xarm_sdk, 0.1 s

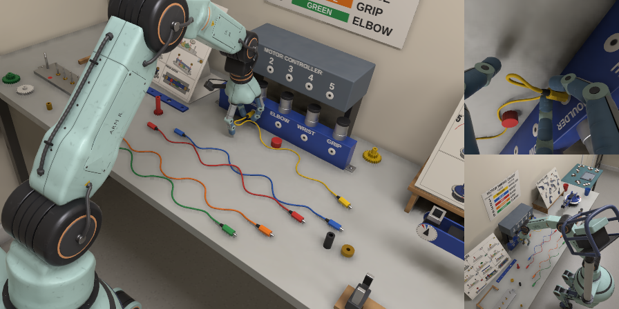R 587 50 43, 26 0 -97, 97 1 26, 51, tips 0 -60 147, 14 10 146, -16 16 151. Base. Camera -253 -500 729, 63 44 -64, 62 -78 8
arm.set_servo_cartesian([586.5, 50.5, 43.0, 164.9, 0.4, 90.5])
arm.set_gripper_position(304)
arm.move_thumb(0.0, -60.1, 146.6)
arm.move_index(14.2, 10.3, 146.0)
arm.move_middle(-15.7, 16.4, 151.1)
base.move(0.0, 0.0, 0.0)

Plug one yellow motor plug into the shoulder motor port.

arm.set_gripper_position(434)
arm.move_thumb(0.0, -85.2, 140.0)
arm.move_index(21.2, 16.5, 146.5)
arm.move_middle(-15.6, 16.8, 151.3)
base.move(0.1, 0.0, 0.0)
